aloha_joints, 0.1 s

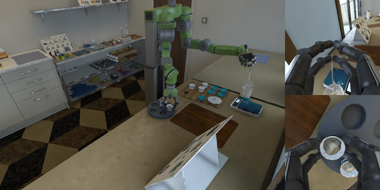R joints 59 -39 86 59 135 125 -126, 268 -520 39, 4 -9 -99, -92 -38 0, 35, tips 19 -26 146, 18 26 146, -18 25 145, -18 -25 145. L joints -7 17 63 15 -114 78 148, 679 -109 294, 29 -96 0, -92 -28 -26, 0, tips 18 7 146, 18 -6 146, -18 -7 146, -18 8 147. Torso joints 750. Base. Camera 630 -1421 759, -46 71 -54, 85 52 -5
[-0.125, 0.305, 1.099, 0.258, -1.997, 1.366, 2.587, 0.00, 0.018, 0.007, 0.146, 0.018, -0.006, 0.146, -0.018, -0.007, 0.146, -0.018, 0.008, 0.147, 1.036, -0.673, 1.508, 1.022, 2.358, 2.189, -2.205, 0.28, 0.019, -0.026, 0.146, 0.018, 0.026, 0.146, -0.018, 0.025, 0.145, -0.018, -0.025, 0.145, 0.750, 0.000, 0.000, 0.000]

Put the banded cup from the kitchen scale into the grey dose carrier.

[-0.126, 0.307, 1.098, 0.258, -1.997, 1.365, 2.587, 0.00, 0.018, 0.006, 0.145, 0.018, -0.003, 0.144, -0.018, -0.003, 0.144, -0.018, 0.003, 0.145, 1.036, -0.674, 1.499, 1.025, 2.363, 2.178, -2.198, 0.36, 0.019, -0.032, 0.146, 0.018, 0.033, 0.146, -0.018, 0.032, 0.146, -0.018, -0.032, 0.146, 0.750, 0.000, 0.000, 0.000]
